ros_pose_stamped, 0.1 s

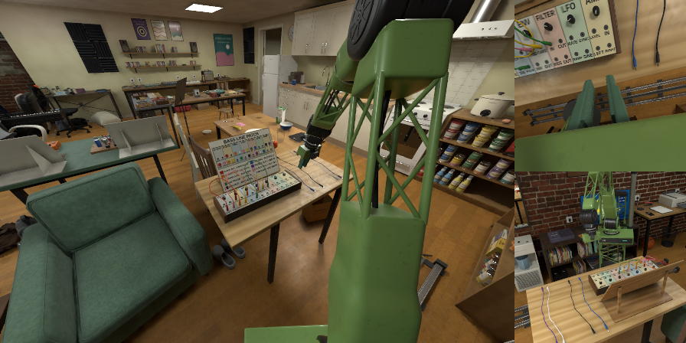R 772 -66 1000, 19 12 -98, 51 -86 0, 21. Base. Head -2 35. Camera 28 192 1493, 82 -3 -57, -3 -100 0
pose: {position: {x: 0.7723, y: -0.0660, z: 1.0002}, orientation: {x: -0.958, y: -0.264, z: -0.107, w: 0.031}}
gripper: {position: 0.0210}
base: {forward: 0.0000, left: 0.0000, turn_left: 0.000}
head: {pan: -0.033, tilt: 0.605}

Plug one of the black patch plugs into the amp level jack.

pose: {position: {x: 0.7873, y: -0.0823, z: 0.9803}, orientation: {x: -0.963, y: -0.267, z: -0.039, w: 0.014}}
gripper: {position: 0.0229}
base: {forward: 0.0001, left: -0.0001, turn_left: 0.000}
head: {pan: -0.035, tilt: 0.606}
